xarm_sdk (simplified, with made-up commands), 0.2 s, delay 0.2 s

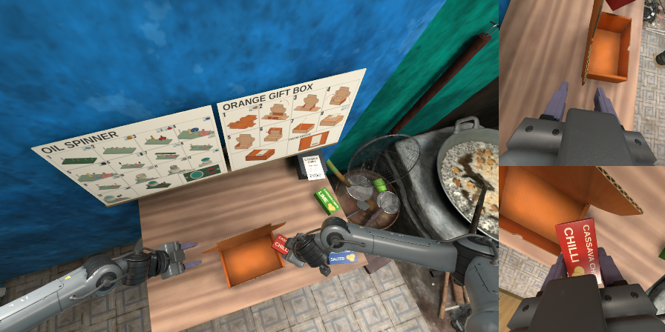R 237 -169 986, 9 10 -99, 73 -68 0, 55. L 290 164 1027, 8 -59 -80, -99 -12 -1, 49. Base. Head -12 66. Camera 218 -12 1843, 40 -9 -91, -21 -98 0
right.set_servo_cartesian([237.0, -169.4, 986.1, -179.9, -8.1, 46.9])
right.set_gripper_position(497)
left.set_servo_cartesian([290.0, 163.7, 1027.1, -179.4, -36.8, -83.6])
left.set_gripper_position(441)
base.move(0.0, 0.0, 0.0)
head.move(-12.0, 65.9)

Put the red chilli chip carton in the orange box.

right.set_servo_cartesian([228.3, -73.5, 986.2, -179.9, -8.1, 22.0])
right.set_gripper_position(474)
left.set_servo_cartesian([290.1, 163.8, 1027.2, -179.4, -36.8, -83.6])
